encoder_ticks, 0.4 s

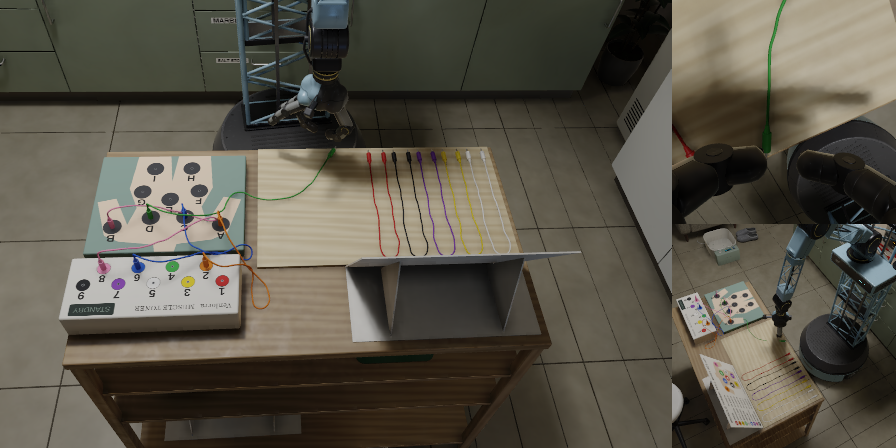R joints -2 52 -3 117 6 10 121, 618 -10 894, 2 -2 -100, -59 -81 0, 22, tips 0 -25 157, 30 123 158, 0 20 159, -30 123 159. Torso joints 704. Base. Camera 1691 -246 1970, -58 16 -80, 19 98 6
2025,2643,2016,3376,2111,2159,3426,22,0,-25,157,30,123,158,0,20,159,-30,123,159,704,0,0,2048

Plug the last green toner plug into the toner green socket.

2020,2671,2030,3363,2129,2158,3430,22,0,-24,157,30,125,156,0,21,160,-30,126,156,704,0,0,2048
